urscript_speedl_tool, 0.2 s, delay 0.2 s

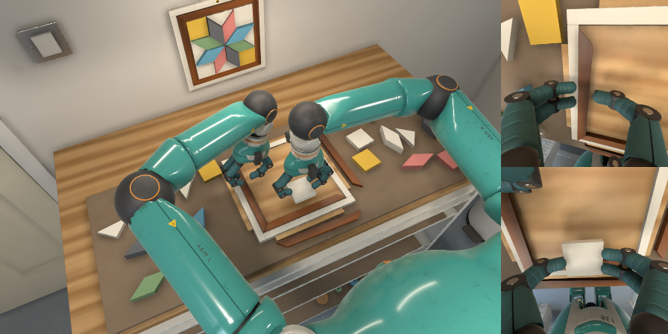R 80 711 449, 1 100 -1, 92 0 40, 46, tips 0 -33 131, 12 30 131, -12 30 131. L -56 730 493, -20 98 -9, 90 22 38, 21, tips 0 20 130, 12 -18 131, -12 -18 131. Base. Camera 778, -5 81 59, 100 6 0

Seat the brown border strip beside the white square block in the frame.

speedl(in_tool([0.000, 0.000, 0.000, 0.00, 0.00, 0.00]), a=5) # right
rq_move(192) # right
set_thumb([0.000, 0.000, 0.000]) # right
set_index([0.000, 0.000, 0.000]) # right
set_middle([0.000, 0.000, 0.000]) # right
speedl(in_tool([-0.001, -0.004, 0.044, 0.00, 0.00, 0.00]), a=5) # left
rq_move(212) # left
set_thumb([0.000, 0.000, 0.000]) # left
set_index([0.000, 0.000, 0.000]) # left
set_middle([0.000, 0.000, 0.000]) # left
set_base([0.000, 0.000, 0.00])
